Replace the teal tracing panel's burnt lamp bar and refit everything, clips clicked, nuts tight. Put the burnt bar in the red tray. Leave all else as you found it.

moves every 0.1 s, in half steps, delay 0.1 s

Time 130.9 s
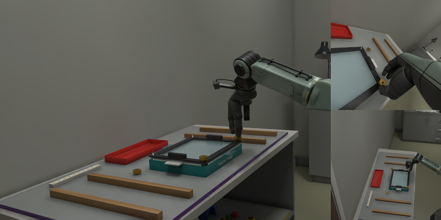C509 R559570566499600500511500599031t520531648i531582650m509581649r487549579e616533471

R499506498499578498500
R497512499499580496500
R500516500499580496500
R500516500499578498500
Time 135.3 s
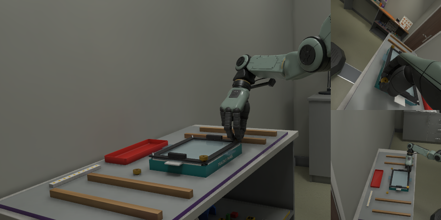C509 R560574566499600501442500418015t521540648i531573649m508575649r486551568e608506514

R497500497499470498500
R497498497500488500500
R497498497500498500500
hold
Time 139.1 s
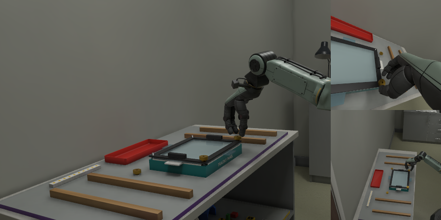C509 R559570566499600500467500594031t519531649i531581650m508582650r487549580e623535470

R497502499499566498500
R497502499501570497500
R499504498501572497500
R499504498499574498500
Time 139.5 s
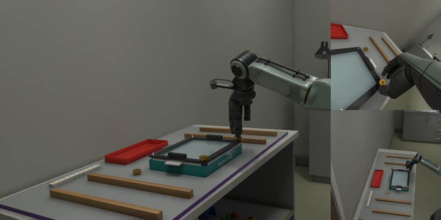C509 R559570566499600501518500598031t519531649i531581650m508582650r487549580e616533471

R497506499499578498500
R498512501499580498500
R498516501497578499500
R499516498497576497500
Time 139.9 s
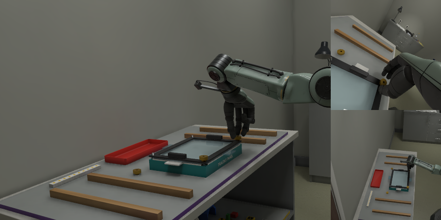C509 R559572566499600501570500571031t519531649i531581650m508582650r487549580e604527479

R501510497499560496500
R501504497499528498500
R501500496
hold
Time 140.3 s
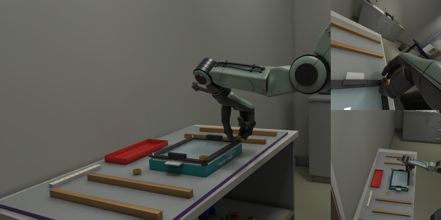C509 R559574566500600501590500543031t519531649i531581650m508582650r487549580e595519487

hold
hold
Rt500503500i500497500m500498500
R499502498500496500500t500506500i500494500m500494500
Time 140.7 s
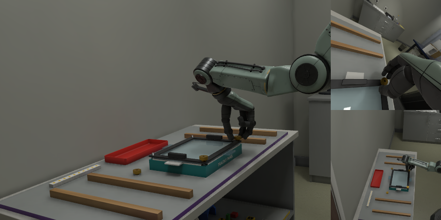C509 R559574566500600501590500544031t519531649i531581650m508582650r487549580e595519487

R499502498500494500500t500506500i500494500
R499502498500494500500t500505500i500494500m500494500
R499500498500490500500t500502499i500498499m500499499
R501500497500480500500t501508497i499496498m500497498r500500498
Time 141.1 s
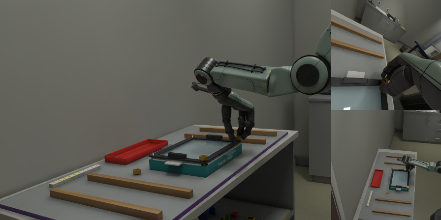C509 R559574566500600500588500548019t519537649i531574651m508576650r487549580e596520487

R501502496500456500500t501515496i499494498m500494497r500500496
R499502496500430500500t501515496
R501500496502420499500t500515495i499494498m499493497r500500496
R503500497502418499500t500515495i499494498r500500497
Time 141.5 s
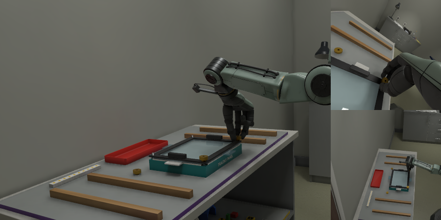C509 R558574566500600500563500578016t520539648i531573650m508575649r487549576e602526480

R503500497500420500500t500516495i498492498m499491497r500500497
R504500499501424502500r500501497
R504500499503428501500
R504500499503432501500t499517495i499494498r500501497
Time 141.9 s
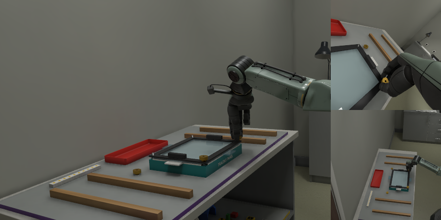C509 R558574566501600500508500600015t521539648i530571650m507574649r487549572e615533472

R504500499501434502500
R504500499501438502500t498517495r500501497
R503500501501440502500
R503500501500440500500
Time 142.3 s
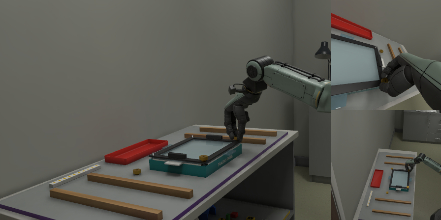C509 R559574565500600500461500592015t521539648i531571650m507574649r487551569e623535469

R503500501500438500500
R503500501501438502500
R503500503501438502500
R501500504500436500500
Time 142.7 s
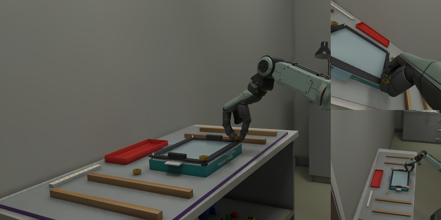C509 R559574565500600501423500564015t521539648i531571650m507574649r487551568e625535472

R501500504500432500500
R501500504498428501500t497517495m501493497r500501499
R501500504498426501500
R499500504498422501500
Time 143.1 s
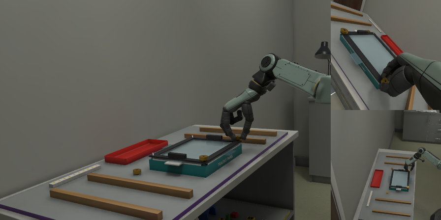C509 R559574565501600501401500517015t521538649i531571650m508574649r486551567e623531483

R499500504500418500500
R499500504500420500500
R499500503498422501500
R497500503498426501500
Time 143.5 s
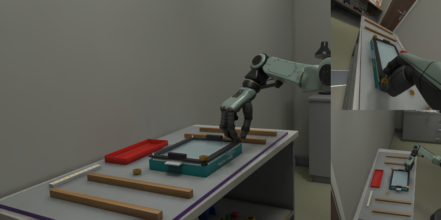C509 R560574566500600501409501458015t521539649i531572650m508575649r486552567e618521499

R497500503500430500500
R496500501499438498500
R496500499499446498500t496516495
R496500499500452500500
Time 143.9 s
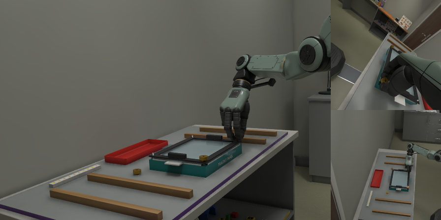C509 R560574566500600500441500419015t521539649i531572650m508575649r486552567e609508513

R497500497500458500500
R497500497500476500500
hold
hold
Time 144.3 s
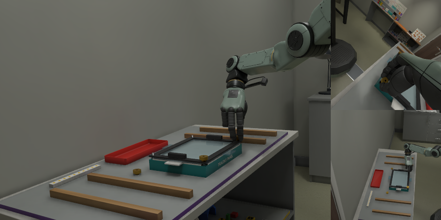C509 R560574566500600500462500407015t520539649i531572650m508575649r486552567e603497520

R500500494
hold
hold
hold
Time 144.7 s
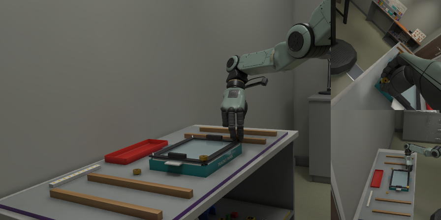C509 R560574566500600500462500408015t519539649i531572650m508575650r486552567e603498519

hold
R500500494
hold
hold
hold
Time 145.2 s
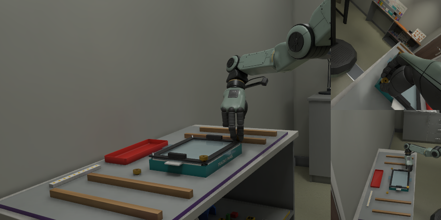C509 R560574566500600500462500408015t519539648i531571650m508576650r486552567e604498519

R497500497t499510497i499497499m500494498
R495500497500502500500t500502500i500499500m500499500
R494500495502504499500t500499500i500501500m500501500
R495500497502508499500
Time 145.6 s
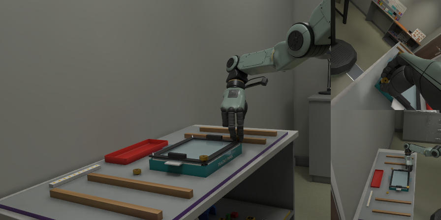C509 R560574566500600500461500408017t519538649i531573650m509576650r486552567e603497520

R497498497500520500500t499499500i499500500m500501500
R499494496500534500500i499500500m500501500
R501492496500544500500t500497499i499502499m500504500
R501490496501552502500t500494499i500507499m500505500r500498505
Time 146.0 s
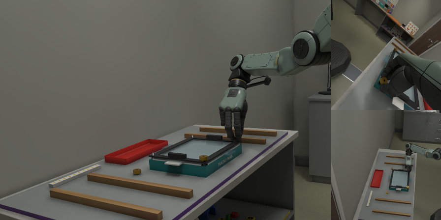C509 R559573566501600500445501417021t519536649i531575650m509578650r486552567e606503516

R501492496501556502500i500507499r500498506
R501492496500562500500t500497500i500505500m500501500r500499507
R501490496500568500500i500501501r500499507
R501492496501574502500r500499506
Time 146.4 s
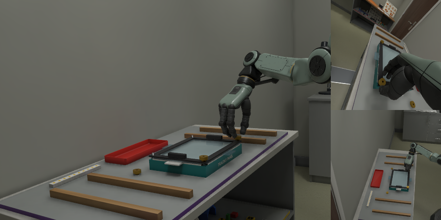C509 R559571566501600500414501449032t519531648i531582649m509582650r487550574e614515506

R501498496501578502500i500499500r500499504
R501502496500580500500
R499504496500580500500
R499504496503576501500r500500501
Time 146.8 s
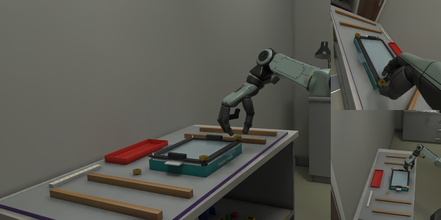C509 R559570566500600500400500507031t519531648i531581650m509582650r487549579e621527491

R499502496503572501500
R499502496502568499500
R499502498502566499500
R499504498502564499500
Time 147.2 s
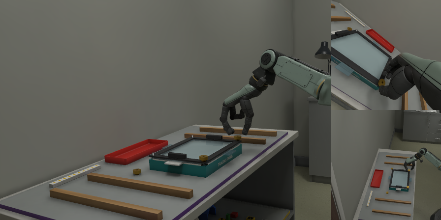C509 R559570566500600500418500558031t519531648i531581650m509582650r487549580e624533477

R499504496501564497500
R497502497501564497500
R497502497502564499500
R497504499502564499500
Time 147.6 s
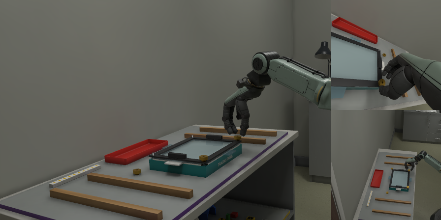C509 R559570566499600500456500590031t519531648i531581650m509582650r487549580e623535470

R499504498499564498500
R497502499499566498500
R497502499501568497500
R497502499499572498500
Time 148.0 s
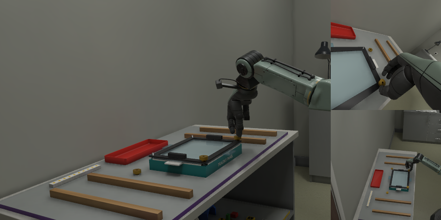C509 R559570566499600500505500600031t519531648i531581650m509582650r487549580e618534470

R497502499499574498500
R497506499499576496500
R499514498499580496500
R499516498499580498500
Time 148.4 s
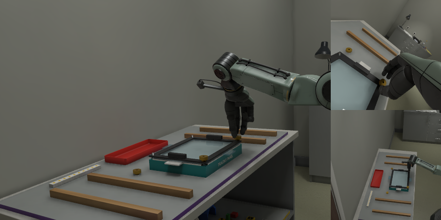C509 R559571566499600501558500581031t519531648i531581650m509582650r487549580e608529476

R499516498497578499500
R499510498497558499500
R501504497499528498500
hold
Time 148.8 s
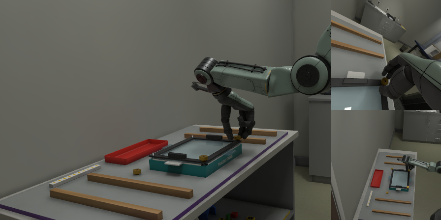C509 R558574566499600501590500544031t519531648i531581650m509582650r487549580e596520487

hold
hold
hold
R500502500500498500500i500499500m500498500
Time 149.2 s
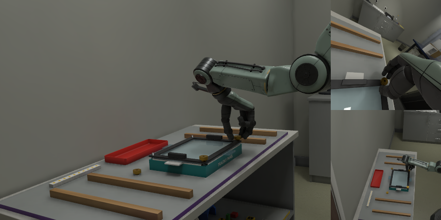C509 R559574566500600501590500543031t519531648i531581650m509582650r487549580e595519487

R499500498500496500500t501504500i500496500m500495500
R499500498500494500500t501508500
R499502498500494500500t501504500i500496500m500495500
R501502497500490500500t500503500i500496500m500495500
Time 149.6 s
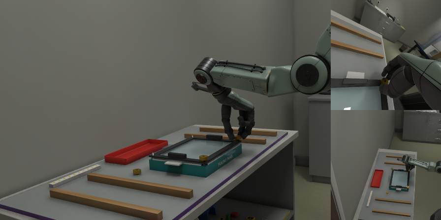C509 R559574566500600501589500546023t520536648i531578650m509577650r487549580e595519487

R501502497500480500500t500498500i500496500m500499500
R499502496500454500500t500501500i499500500m500499499
R499502496500430500500t501508498i499499499m499497498r500500498
R501500496500420500500t501513497i499496499m499493498r500500496
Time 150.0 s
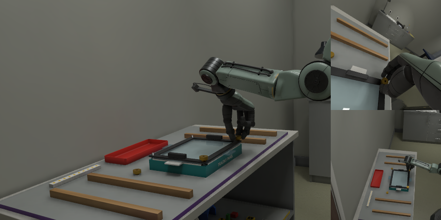C509 R559574566500600500574500567021t520536648i530575650m508576650r487549580e599523483

R499500496502420499500t501514496i500495498m499492497
R499500498503422501500t500514496i500494498m500492497r500500496
R501500497501424502500r500500497
R501500497501428502500t500515496i499495499m500491497r500500497
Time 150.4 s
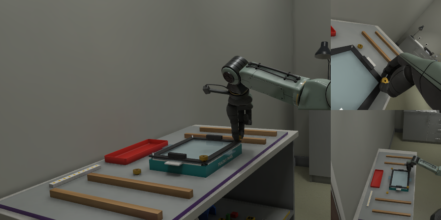C509 R559574566500600500522500598016t521539648i531573649m508575650r487549575e613532473

R499500498503434501500r500501497
R499500498503436501500r500501497
R502500499500438500500
R502500499500440500500t499515495r500501497
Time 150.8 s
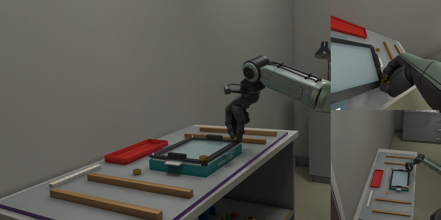C509 R559574566500600500471500596016t521539648i530572649m508574650r487550571e621535469

R500502500501440502500
R500502500501438502500
R502500499500438500500r500501498
R500500500498438501500
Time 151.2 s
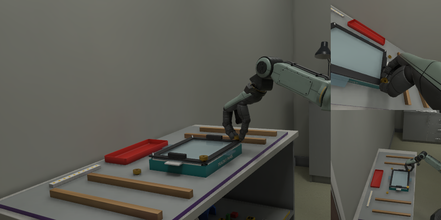C509 R559574566500600501431499572015t521538648i530572649m508574650r487551569e625535471

R500502500498436501500
R500500500500434500500
R500500500499430498500
R500502500497426499500
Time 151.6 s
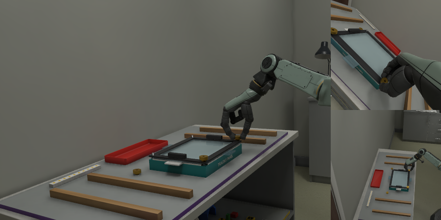C509 R559574566500600502405499531016t521538648i530572649m508574650r487551567e624532480

R500502500497422499500t497515495
R500500500497418499500
R500500500497420499500
R500500500497422499500
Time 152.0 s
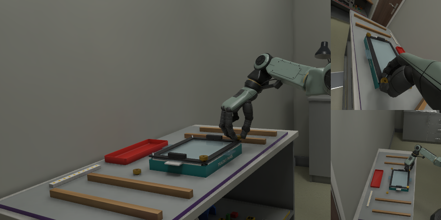C509 R559574566500600501404500471015t521538648i530572649m508574650r487551567e620524495

R498500501499426498500
R498500501499430498500
R499500498499438498500
R499500498499446496500
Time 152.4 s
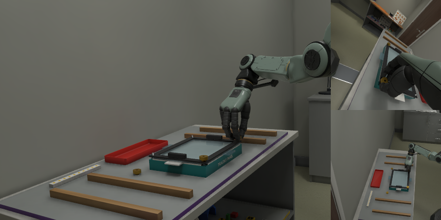C509 R559574566499600501433500426015t521539648i530573649m508574650r487551567e612511510

R499500498499450496500
R499498496499458498500
R498496494499476498500
R500494494
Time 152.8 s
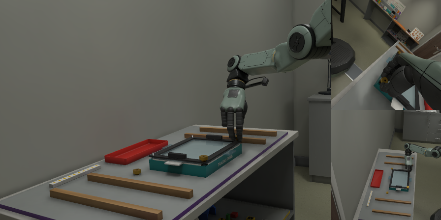C509 R559574566499600500461500408015t520540648i531573649m508574650r487551567e604498519

R500492494
Rt498513496i499493498m500490495
hold
R501496496
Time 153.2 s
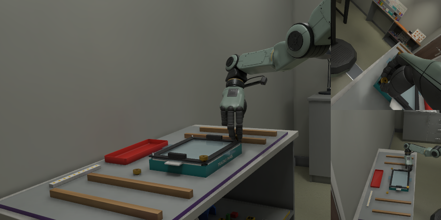C509 R559573566499600500463500407015t519540648i531573649m508575650r487551567e603497519

hold
hold
R503488495501502497500
R504480499501508497500
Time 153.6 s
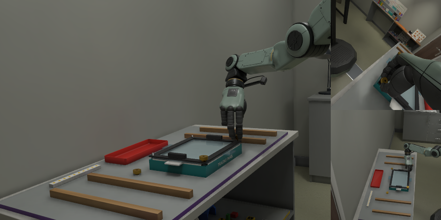C509 R559573567499600500462500407015t519539648i531572649m508575650r487551567e603497520

R514488506499524498500t500511497i499496499m500491497
R526498515500540500500t501509498i499498499m500492497
R534502521500550500500
R535502525500554500500t502512497i499497499m500491496
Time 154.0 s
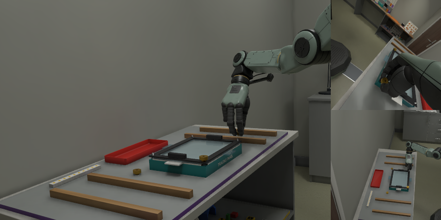C509 R563571570500600501443501418016t518538648i531572649m508575650r487551567e608502517

R533502525500556500500t502514496i499496499m500490496
R532506521500556500500i499495499
R524516516501556502500i499495498
R515526508501556502500t501514496
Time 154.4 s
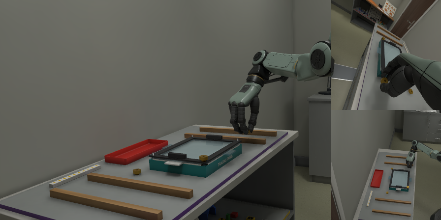C509 R570572576500600500414500449015t519539648i531572649m508574650r487551567e618511513

R507536502502556499500
R501542497502554499500
R499544496502548499500
R499542496503540501500
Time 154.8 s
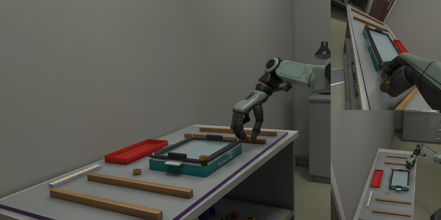C509 R571579577500600500401500489015t519539648i531572649m508574650r487551567e624521502

R499536496503524501500
R501528496t502515495
R499516498
Rt502509497i499497499m500493497
